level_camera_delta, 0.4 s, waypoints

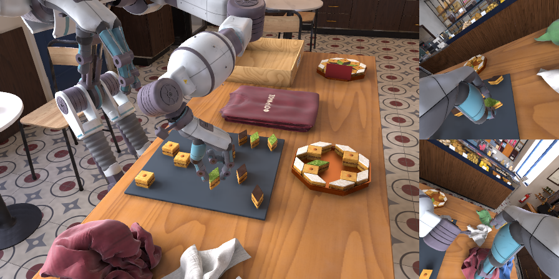R -210 246 630, 0 100 0, 79 0 -61, 119, tips 21 -14 152, 30 130 154, 6 130 155. L -14 573 719, 0 100 -1, -100 0 -10, 11, tips 21 -36 153, 23 -80 155, 9 -53 86. Base. Camera 652, -2 54 84, 100 5 0

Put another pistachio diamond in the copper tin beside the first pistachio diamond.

R501500500500500500500 L581492532501491500489t501493498i501507498m500499495 B500500500
